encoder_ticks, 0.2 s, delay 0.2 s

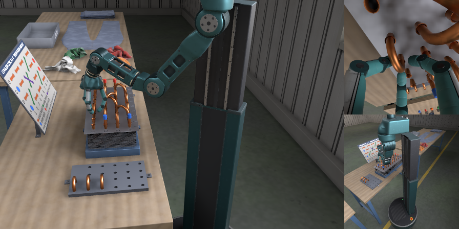R joints 85 30 85 -5 -85 -157, 137 -489 162, 18 14 -97, 28 94 18, 28, tips 0 -23 153, 19 11 153, -19 11 153. Torso joints 821. Base. Camera 1291 360 869, -82 -34 -46, -40 92 3
3020,2395,3014,1993,1075,267,28,0,-23,153,19,11,153,-19,11,153,821,0,0,2048

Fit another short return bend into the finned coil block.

3021,2408,3022,1993,1054,264,30,0,-24,153,21,11,153,-20,11,153,821,0,0,2048
